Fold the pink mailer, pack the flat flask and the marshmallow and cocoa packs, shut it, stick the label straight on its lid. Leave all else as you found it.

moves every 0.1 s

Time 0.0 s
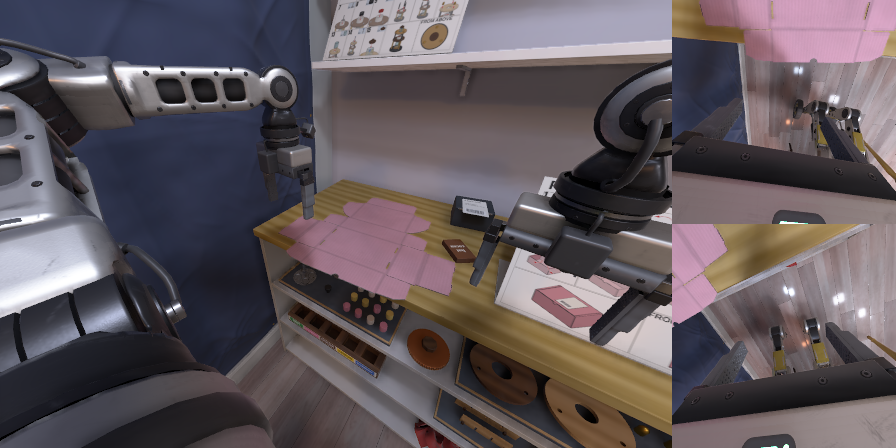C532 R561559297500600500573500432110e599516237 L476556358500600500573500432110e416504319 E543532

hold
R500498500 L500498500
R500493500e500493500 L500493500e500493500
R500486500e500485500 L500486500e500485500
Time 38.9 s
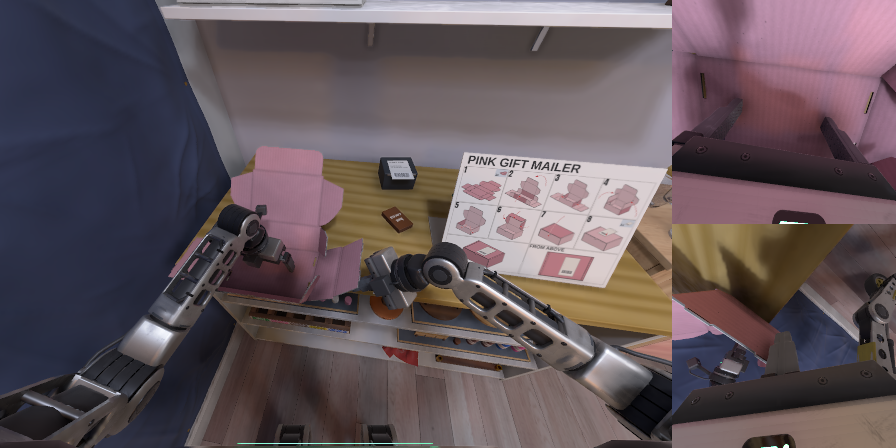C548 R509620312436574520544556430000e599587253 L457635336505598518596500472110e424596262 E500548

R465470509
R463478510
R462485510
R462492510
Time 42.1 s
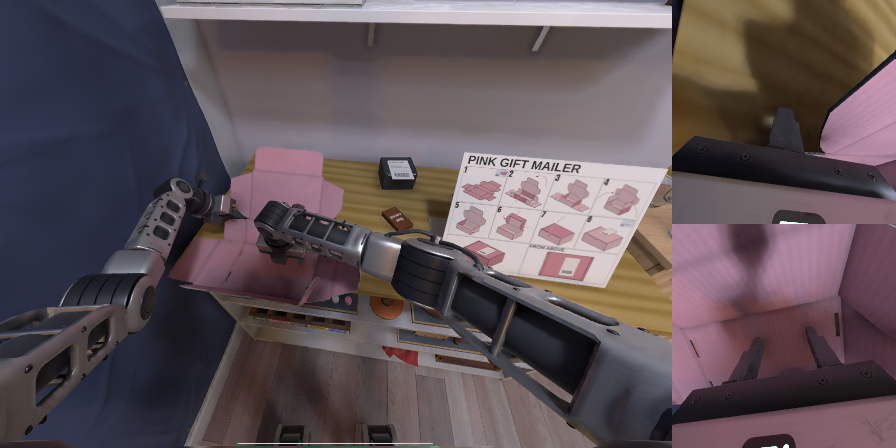C548 R468635338496598521598508484060e533571292 L426633378537583542593466484000e420580285 E500548

L501501500
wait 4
L499501501
L499502502
hold
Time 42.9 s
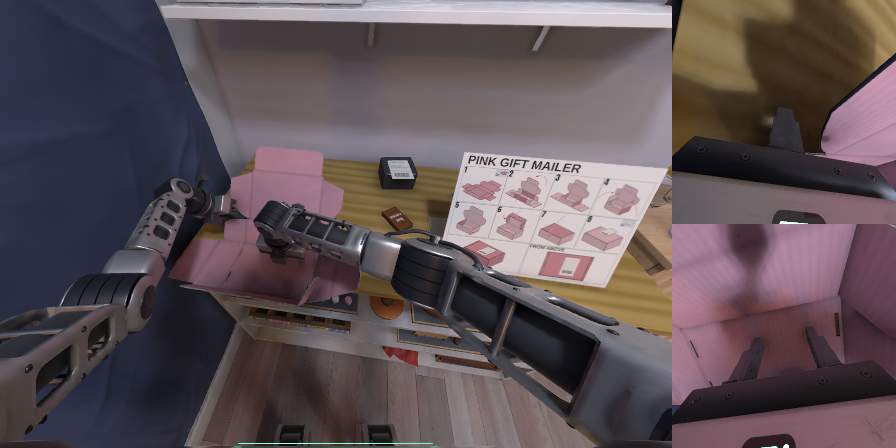C548 R468635338496598521599507484060e533571292 L425633378537583542593466484000e420580285 E500548

hold
hold
R501512499 L499494492
R501513499 L497489482
L493487470
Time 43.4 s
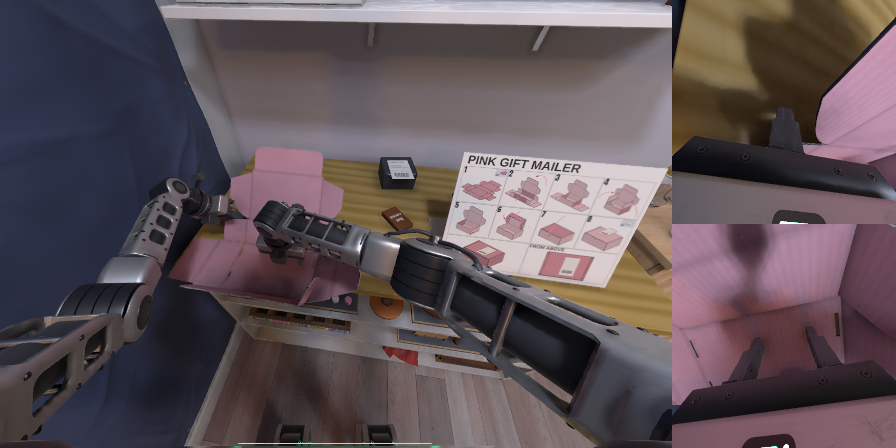C548 R468635339496598520599507484060e532571292 L425630375537583542593467484000e419583281 E500548

L492489463
L492494462499501500500
L494499464
L501500468
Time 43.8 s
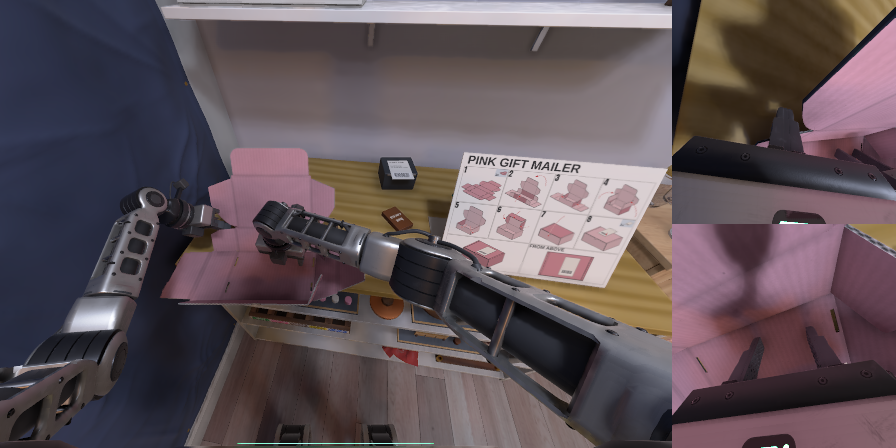C548 R468635338496598520599507484060e532570292 L421625360537583543593467484000e413590266 E500548

L510498471
L519496476499501499500
L526498481e509510484
L532502489
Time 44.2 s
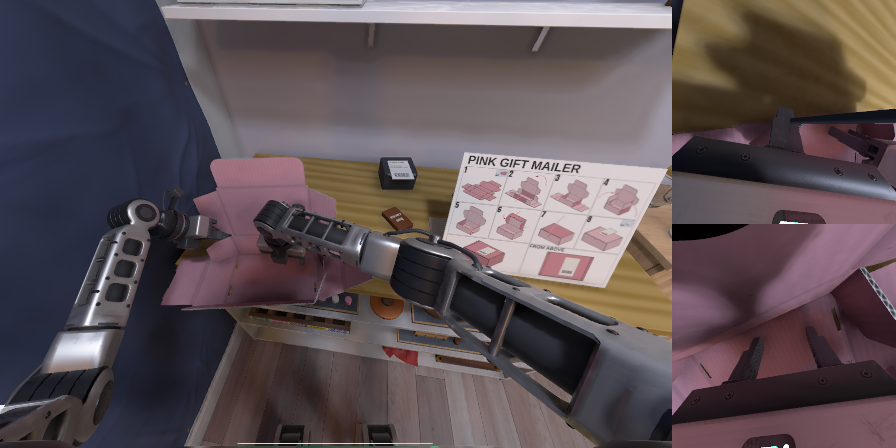C548 R469635339497598520599506484060e532570292 L425623350537583542593467484000e413594256 E500548

L533503496
L533505501
L530506502
L514498488500502501500
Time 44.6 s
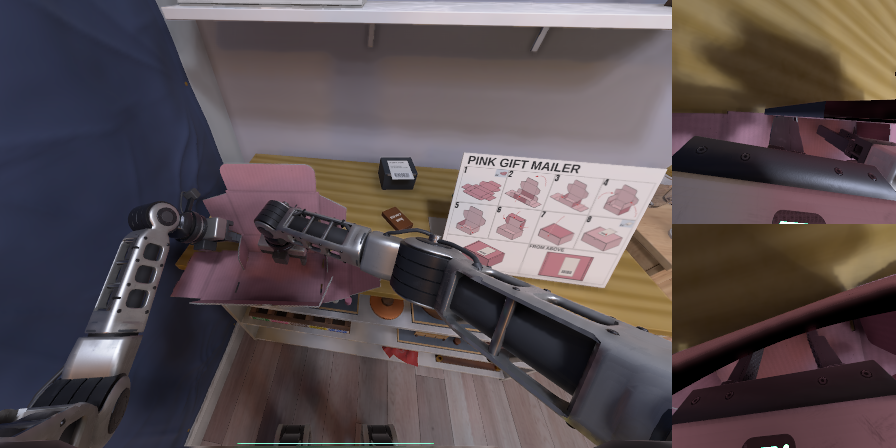C548 R470635339499598520599504484060e532570293 L436623349535583543594469484000e417596256 E500548

L496488470501502505500
L482479458503501507500
L474477453504500507500
L468482450504500508500e483494448
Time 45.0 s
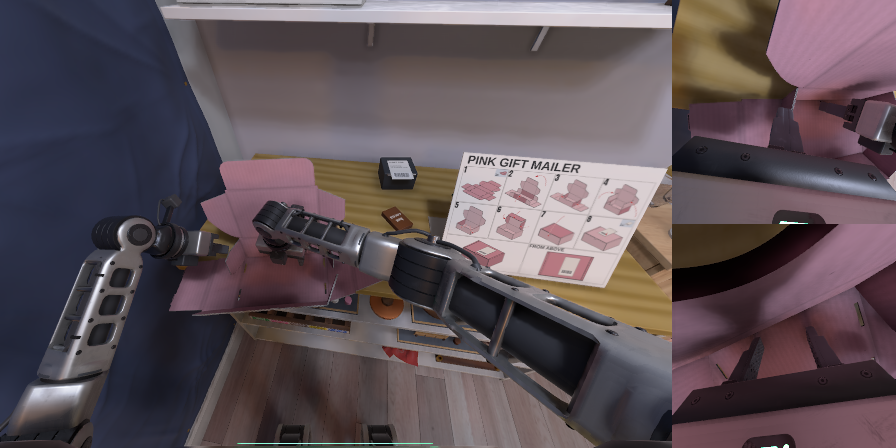C548 R468635338497598520599506484060e532570292 L431617335528584546596477483000e411596240 E500548

L465488450503500508500e488492444
L466500450503500508500e496490440
L470513453504500509500e506488437
L479529462504500509500e517491444
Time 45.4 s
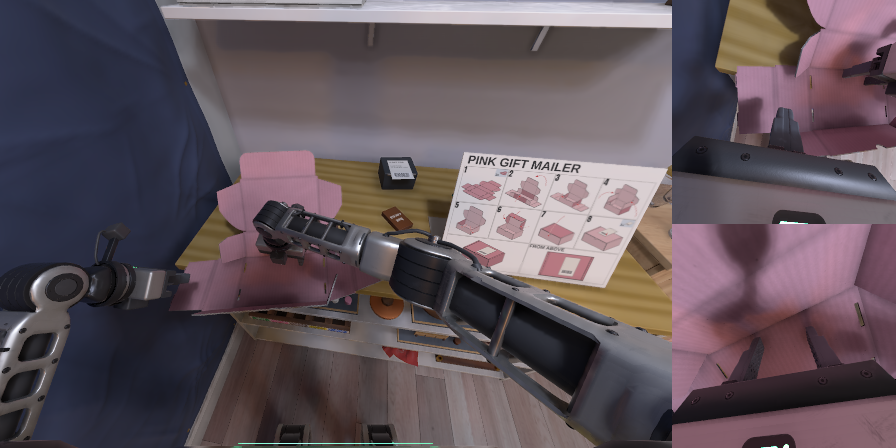C548 R468635338497598520599507484060e532570292 L416615311517584552598492482000e409592215 E500548

L487539475503500508500e522494458
L495542494502500505500
L500536510
L501517522
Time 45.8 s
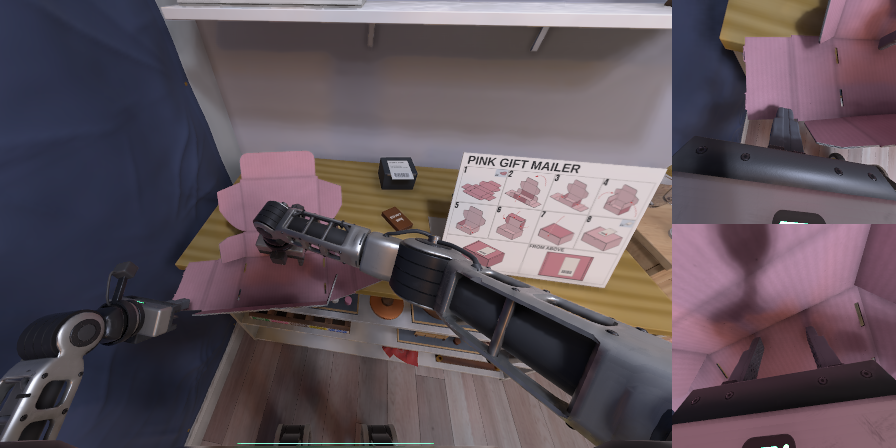C548 R468635339496598520599507484060e532570292 L413630307511583555598500482000e416592205 E500548

L500499528
L501489532
L505487534
L512488531
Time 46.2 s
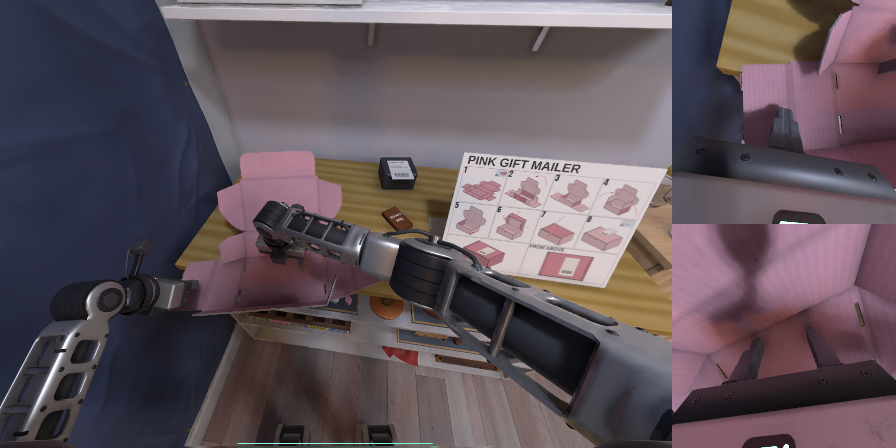C548 R468635338496598520599507484060e532570292 L414627319510583555598500482000e413595219 E500548

L518492525
L524495518
L528497511
L529498503e517508505
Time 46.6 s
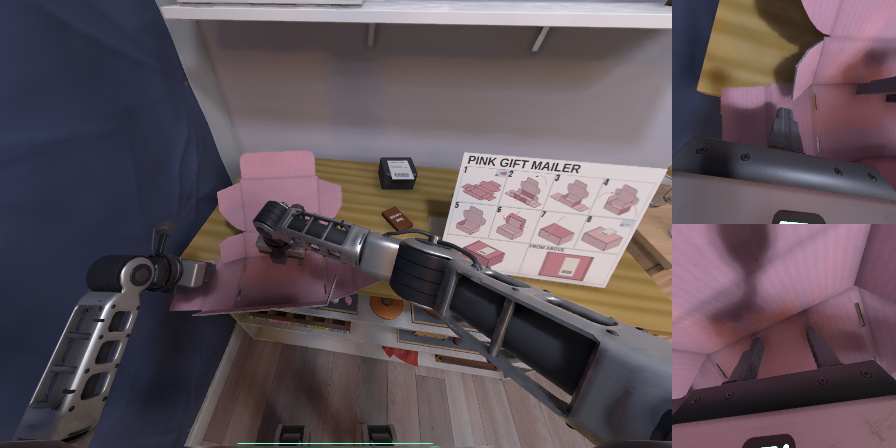C548 R468635338496598520599507484060e532570292 L424625327510583555598500482000e416598228 E500548

L528500496
L524503491
L518504488
L510503492
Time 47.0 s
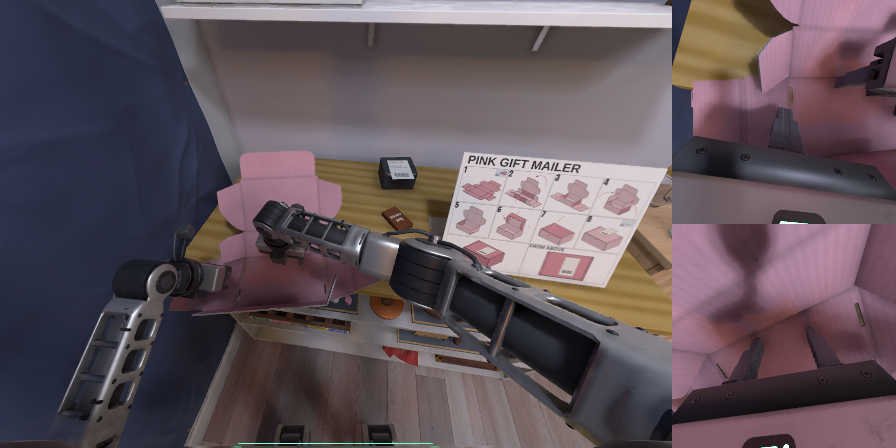C548 R468635338496598520599507484060e532570292 L433625324510583555598500482000e422600225 E500548

hold
hold
L500501501
R502512499 L499500501
R502506499 L496494502499500498500
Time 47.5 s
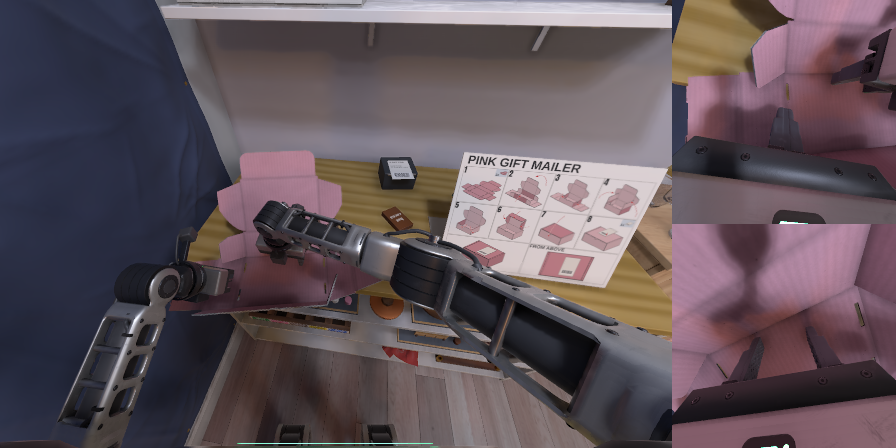C548 R468635338496598520599507484059e532570292 L435625323511583555598499482000e423600224 E500548

R502500499 L492488504498500496500
R503493497 L490484506497500495500
R504487495500499502540 L490484508497500495500
R507490495500492499540 L488485512498500496500
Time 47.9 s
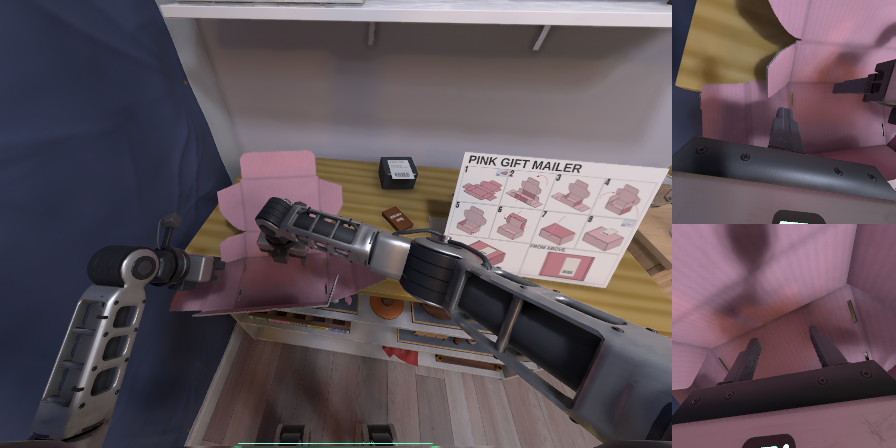C548 R470632337495598520598508485069e536571293 L432619325516584552598493482000e419600229 E500548

R508497496500484496540 L487489516498499495500
R508501497500480494511 L488493519498500495500
R508502497500481494500 L489496521498500495500
R505508498500488496500 L489498523498500495500
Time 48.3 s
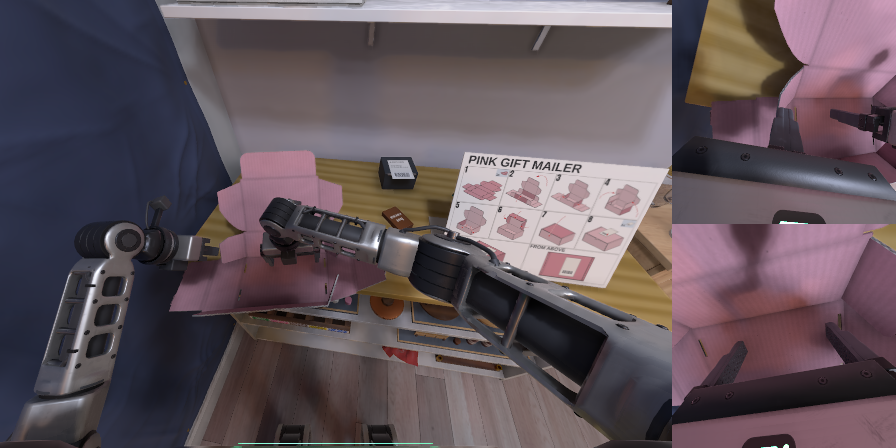C548 R473632335497598519599501512110e540571294 L426615334522584549597484483000e415598239 E500548

R502515499 L489500524497500495500
R500518499500499500500 L490501524498500496500
R500517499 L492503523498500496500
R500513501500503500500 L493504523498499495500
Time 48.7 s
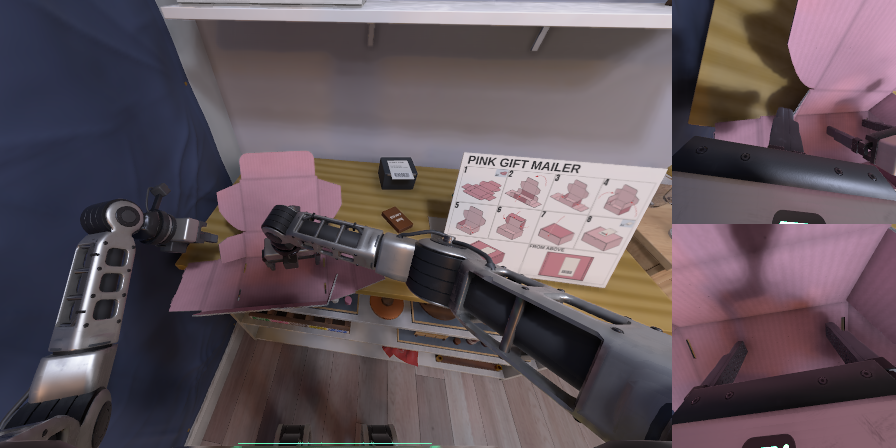C548 R473635336497598520599500514110e538572294 L422615344528584546596477483000e413596251 E500548

R502514504499506500500 L493505524498500495500
R503514506499509500500 L494506524498500495500
R504514508499511500500 L495506522497500495500
R504514508499511500500 L495506521497499496500
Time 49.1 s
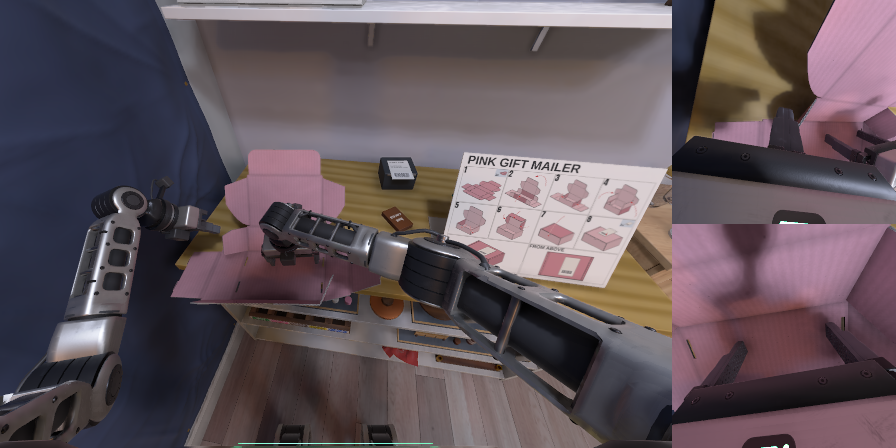C548 R472635338499598520600500505110e536571293 L420617352534583544594470484000e413593261 E500548

R504514508499511500500 L496506518498499496500
R503514507499510500500 L498504511499500497500
R504514506499509500500 L499502505
hold
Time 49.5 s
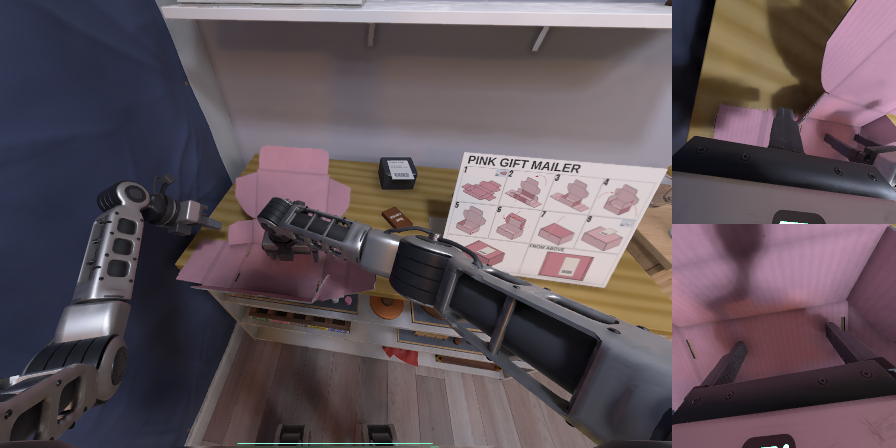C548 R472635341501598519600500492110e532570293 L419618357537583542593466485000e414590266 E500548

hold
hold
L511516508
L522528513
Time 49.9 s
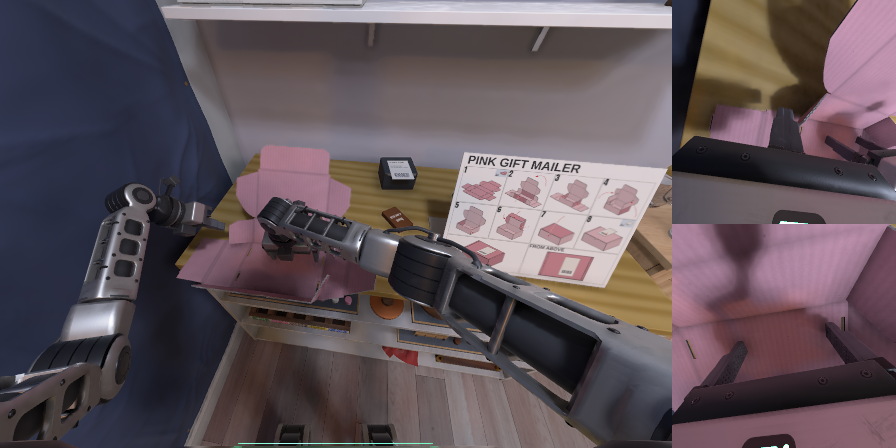C548 R473635341502598520600500492110e532570293 L420620358537583542593466485000e415591266 E500548

L523522504
L516506490
L512498481
R504514500499502500500 L512496480e506510480
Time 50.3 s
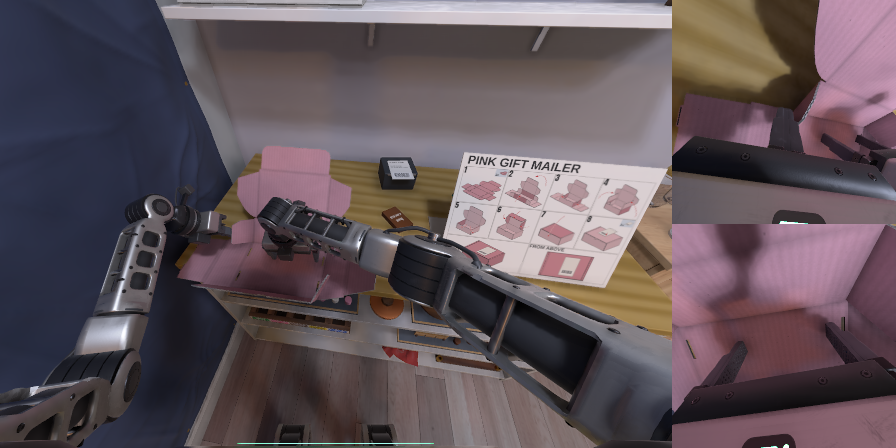C548 R473635341502598520600500492110e532569293 L428625355537583542593466485000e418594262 E500548

L516496481
L522496484
L527499490
L528501497
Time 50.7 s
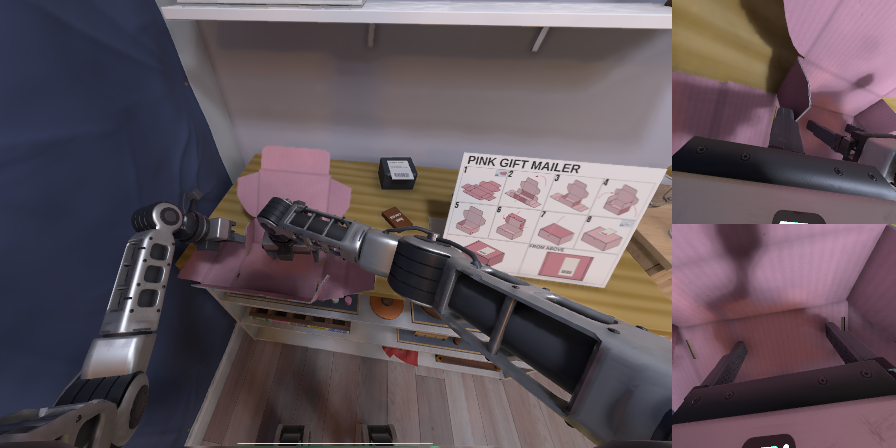C548 R472636341502598519600500491110e531569293 L438623348537583542593466485000e422598256 E500548

L527504503
L520503504500500500500
L503493488501499503500
L484482469503499506500
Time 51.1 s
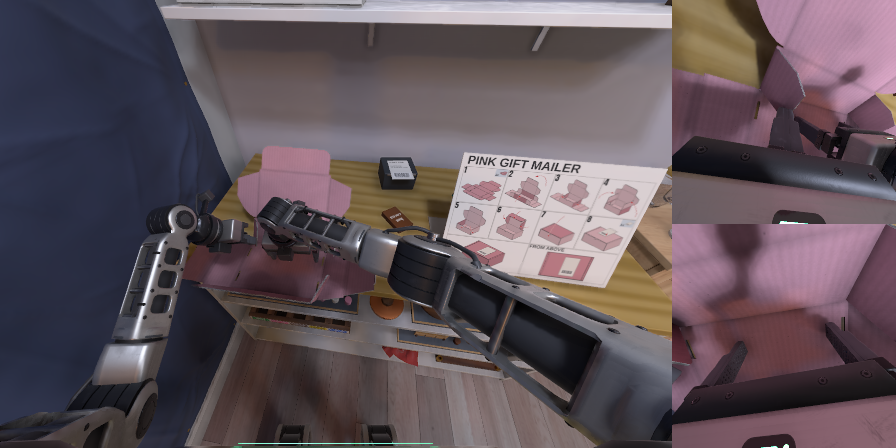C548 R472636341502598519600500491110e531569293 L444623346535583543594468486000e425599254 E500548

L474479457504500508500
L472482455503500509500e483501457
L471488454503500508500e486498453
L470493453503500508500e488495448
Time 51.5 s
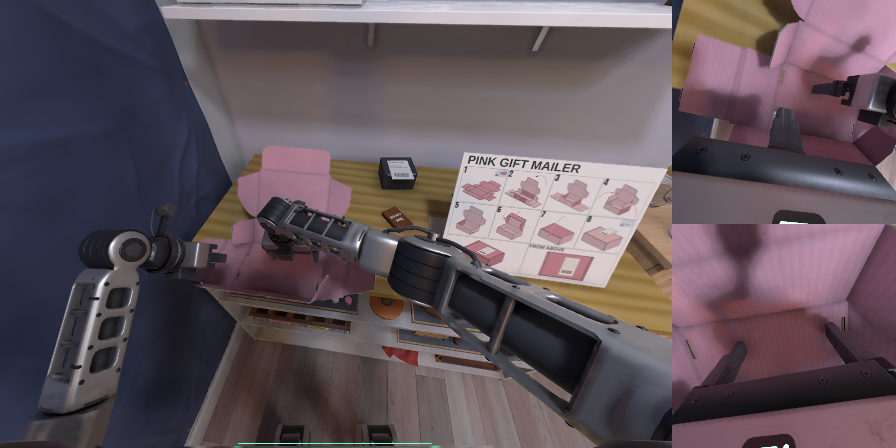C548 R472635341502598519600500491110e531569293 L431614325523584549597482485000e418600236 E500548

L469498452503500508500e491491443
L471501456503500508500
L481502472502500505500
hold
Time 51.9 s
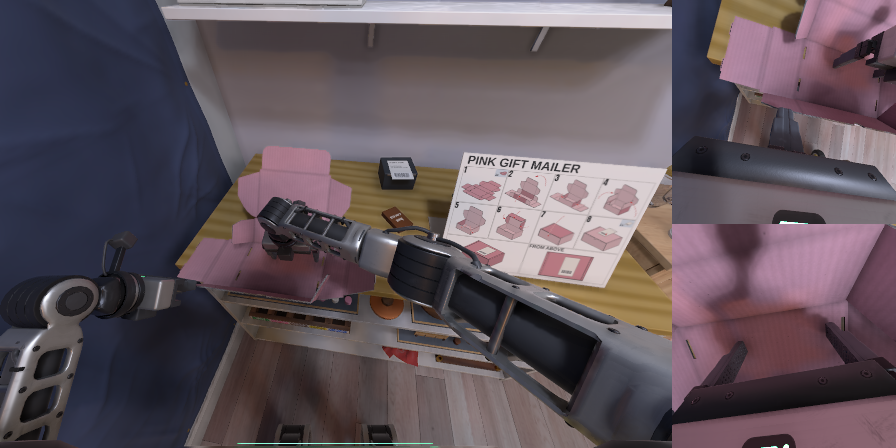C548 R473635341502598519600500491110e531569293 L422614310516584552598491484000e416596215 E500548

hold
hold
hold
hold
L495522490501500505500
